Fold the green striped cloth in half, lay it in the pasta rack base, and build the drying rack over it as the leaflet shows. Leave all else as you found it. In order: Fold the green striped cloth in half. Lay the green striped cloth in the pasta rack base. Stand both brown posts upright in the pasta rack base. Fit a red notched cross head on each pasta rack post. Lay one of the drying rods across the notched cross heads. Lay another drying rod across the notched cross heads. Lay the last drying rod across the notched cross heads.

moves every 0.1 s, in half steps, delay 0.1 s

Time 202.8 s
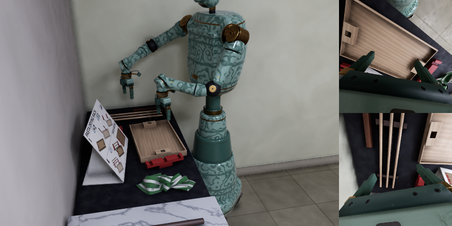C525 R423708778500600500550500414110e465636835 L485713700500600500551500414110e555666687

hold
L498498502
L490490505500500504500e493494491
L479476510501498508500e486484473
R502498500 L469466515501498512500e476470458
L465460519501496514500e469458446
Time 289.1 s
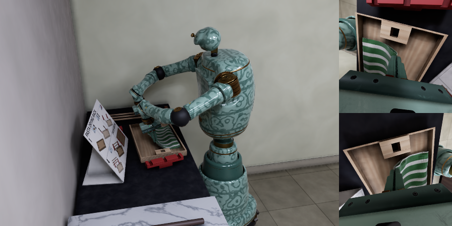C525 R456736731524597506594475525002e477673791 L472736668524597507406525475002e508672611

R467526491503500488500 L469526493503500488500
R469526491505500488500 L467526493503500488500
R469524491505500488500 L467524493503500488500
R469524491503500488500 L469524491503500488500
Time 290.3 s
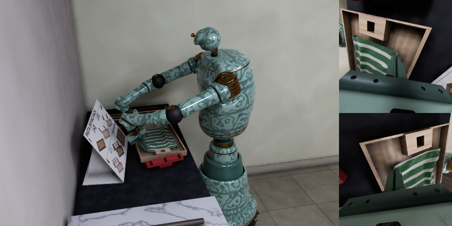C525 R443747728542590511587457523002e476678763 L460747665542590511413543477002e501678632

hold
hold
hold
R502500500500500500524 L500498500500500500524
hold
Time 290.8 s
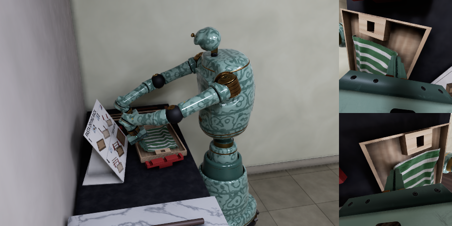C525 R443747728542590511587457523002e476678763 L460747665542590511413543477002e501678632

hold
R500498500
hold
L502498500
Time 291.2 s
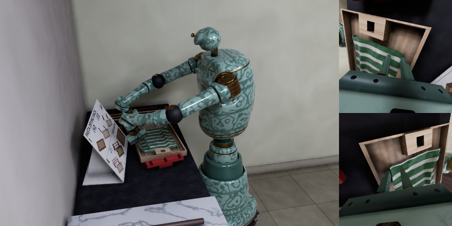C525 R443747728542590511587457523026e476678763 L460747665542590511413543477026e501678632

R500494500 L500494500
R496480500 L498482498
R492466499 L494466499
R488448497 L488446497
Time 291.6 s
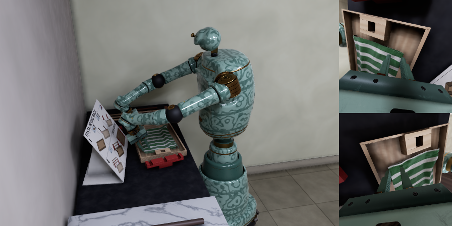C525 R443745728542590511587457523026e476677763 L459745665542590511413543477026e501677632

R486434495 L486434495
R484430495 L486430495
R486434495 L486436495
R490452497 L490452497
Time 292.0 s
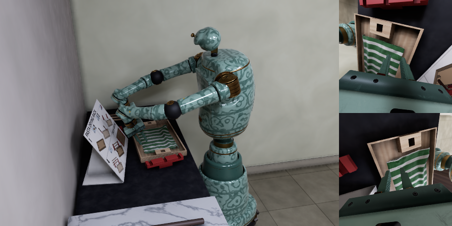C525 R439733727542590511587457523026e474671763 L456733664542590511413543477026e499670630

R494470499 L494468499
R498486500
R500494500 L500494500
R502498500
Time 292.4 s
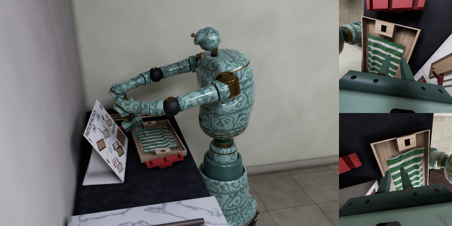C525 R438726726542590511587457523026e473667763 L454726663542590511413543477026e498666630

hold
R502500500500500500522 L500500500500500500522
R496502500500504502500 L500500504
R490504501497512506500 L499500510502498502500
R482508499495522512500 L494500521502494506500
